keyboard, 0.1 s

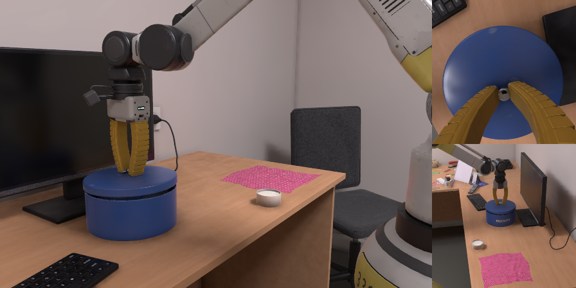R -185 216 814, 0 100 0, -75 0 66, 15. Camera 332, 0 18 98, 100 0 0

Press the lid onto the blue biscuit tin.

> f4 x14
